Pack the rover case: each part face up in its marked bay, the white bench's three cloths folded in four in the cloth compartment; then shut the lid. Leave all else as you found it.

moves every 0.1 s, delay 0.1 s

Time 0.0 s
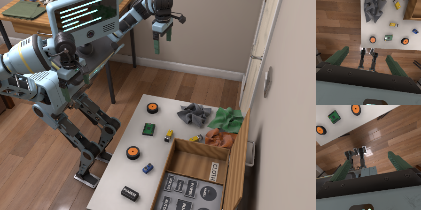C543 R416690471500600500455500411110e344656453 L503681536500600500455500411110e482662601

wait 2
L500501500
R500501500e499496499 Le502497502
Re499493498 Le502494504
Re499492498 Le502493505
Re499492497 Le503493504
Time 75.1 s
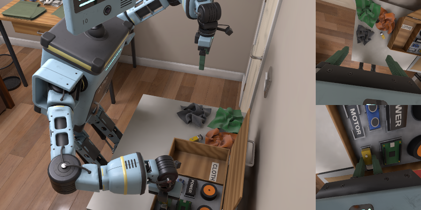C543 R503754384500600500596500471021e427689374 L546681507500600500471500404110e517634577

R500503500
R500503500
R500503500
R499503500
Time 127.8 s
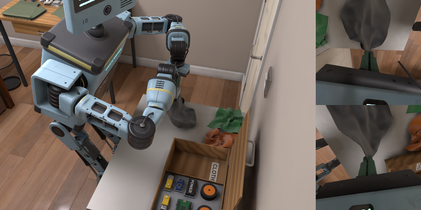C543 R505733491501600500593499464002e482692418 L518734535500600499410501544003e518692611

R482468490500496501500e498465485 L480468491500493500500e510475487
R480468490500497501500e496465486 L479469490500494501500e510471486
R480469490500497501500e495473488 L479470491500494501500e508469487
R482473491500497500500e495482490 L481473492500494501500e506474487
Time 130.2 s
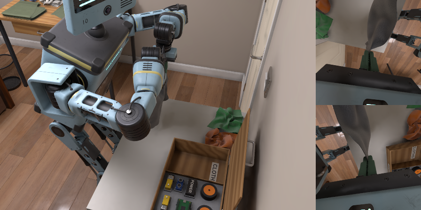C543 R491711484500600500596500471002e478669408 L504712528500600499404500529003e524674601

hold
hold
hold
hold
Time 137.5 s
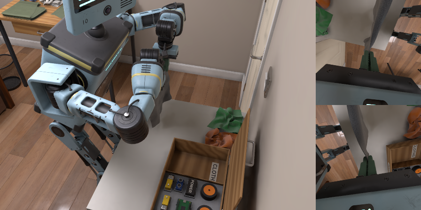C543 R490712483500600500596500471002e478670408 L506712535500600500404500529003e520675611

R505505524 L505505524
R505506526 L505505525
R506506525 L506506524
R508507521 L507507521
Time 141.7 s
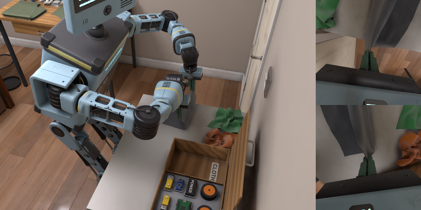C543 R521755497515599496593484466002e486691428 L540756547515599496407515534003e510694624

R485512509499501495500 L489512507499502495500
R486512508499502496500 L489512507499502495500
R487512507498502496500 L490512507499501495500
R488512506498501495500 L491512506499501495500
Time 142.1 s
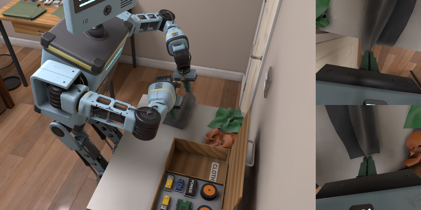C543 R515761500522597493591477464002e486695430 L535761550522597493410523536003e505695629

R489513505499501495500 L492513505499501496500
R491514504499501496500e500506506 L492513504499501496500
R492513504499501496500 L493513504499501496500
R493512504499500496500 L494513503499501496500
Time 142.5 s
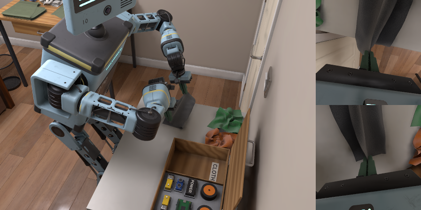C543 R510766503529595491588470464002e486698433 L532767552528595491412530537003e502697631

R493511504499500497500 L495511503500500496500
R495508502 L496508502
R497504501500501499500 L498504501500500499500
R499502500500500499500 L499502500
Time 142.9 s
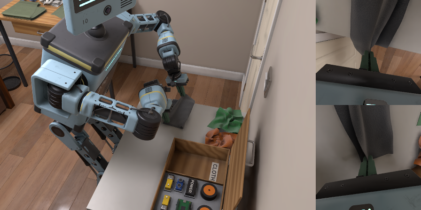C543 R508770504532594490587466463002e486700435 L530771553532594491413533537003e500699632

R499501500
hold
hold
hold
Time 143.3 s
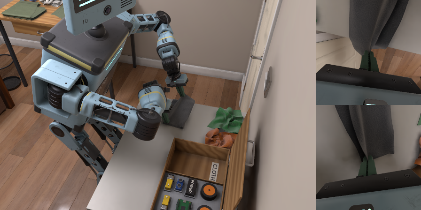C543 R508771504533594490587466464002e486700435 L529771553533594491413534537003e500699632

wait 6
R501500500 L500501501
R502500499
R504500498500501500500 L499501501
R505500497 L498502501499500499500
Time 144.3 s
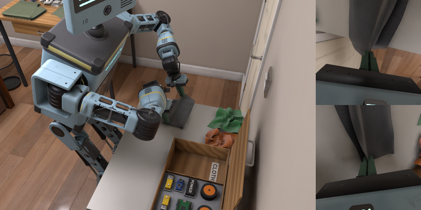C543 R508771504533594490587466464002e485700435 L529771554533594491413534537003e500699632

R504500498
R503500499 L499501500500500500500
hold
hold
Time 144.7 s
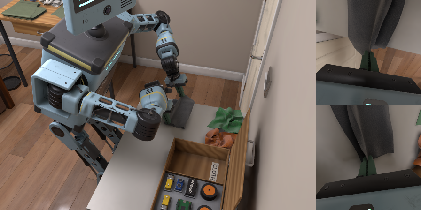C543 R510771503533594490586466463002e485700434 L529772554533594490414535537003e499699633

hold
hold
R500500500500500500528 L500500500500500500527
hold
hold
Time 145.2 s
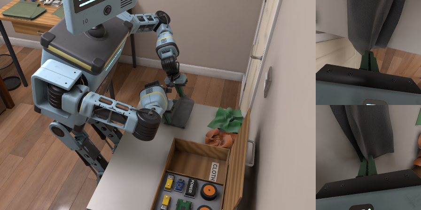C543 R510771503533594490586466463017e485700434 L529772554533594490414534537015e500699633

hold
hold
hold
hold
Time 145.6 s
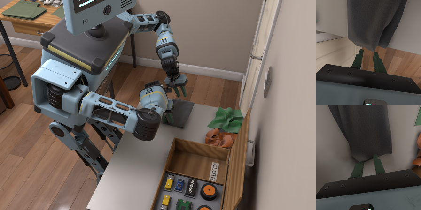C543 R510770503533594490586466463029e485700434 L529772554533594490414534537030e500699633

hold
R498498500 L499497501
R496494501 L496493502
R494489502 L494488502
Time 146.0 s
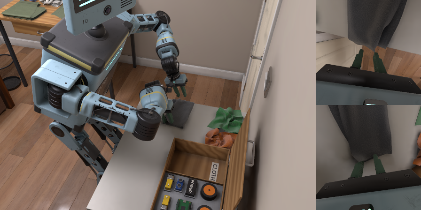C543 R509770503533594490586466463030e486700434 L528771554533594490414534537030e499699633

R492486502 L492485502
R492484502 L492484502
R492485502 L492485503
R493488502e503492502 L493489502
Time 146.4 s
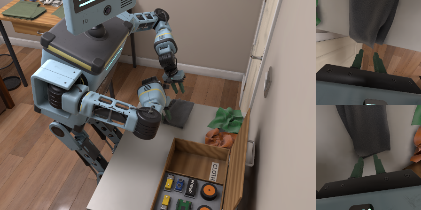C543 R506763504533594490586466463030e486697434 L525765555533594490414535537030e498696636

R495492502 L496493501
R498496501 L498496500
L500498500
R500500500 L500499500
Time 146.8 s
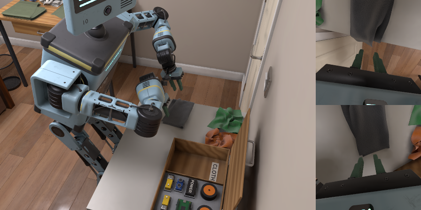C543 R504760505533594490586466463030e487695434 L523762555533594490414534537030e497695636

hold
hold
hold
L500502498500500502506
L501503495501499505500
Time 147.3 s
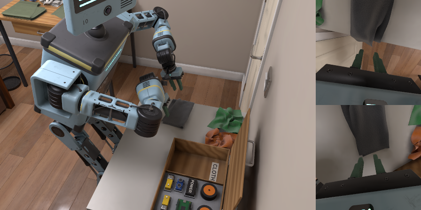C543 R504760505533594490586466463030e487695434 L523761555533594490414534537030e497695636

L502505492502497509500
L502507490503496511500e517503482
R500500500 L502508488503496512500
L502508487503496513500
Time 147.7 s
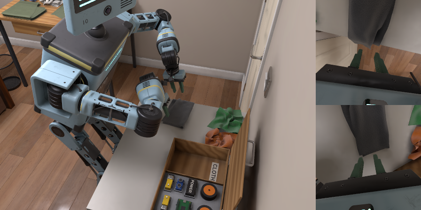C543 R504760505533594490586466463030e487695434 L524764552520598494408521534036e504697629

L501508488503497513500
L501507490503497511500
L501509493502498508500
L501510496501499504500
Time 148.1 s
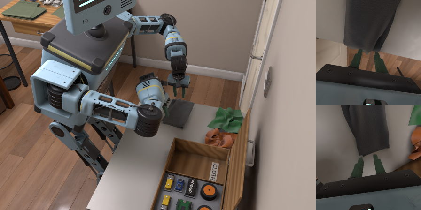C543 R504760505533594490586466463030e487695434 L525768547502600500404502530036e509700621

L500511499
L500511499
L500509500
L500506500
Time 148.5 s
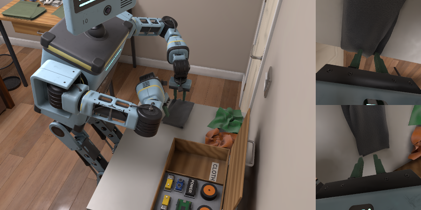C543 R504760505533594490586466463030e487695434 L525772546500600500404500529036e509702620

hold
hold
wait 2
L500500500500500500490
L500500500500500500490
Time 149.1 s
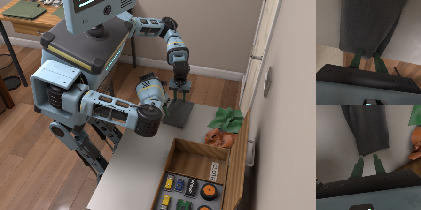C543 R504760505533594490586466463030e487695434 L525773546500600500404500529035e509702620

L500500500500500500490
L500500500500500500490
L500500500500500500490
L500500500500500500492
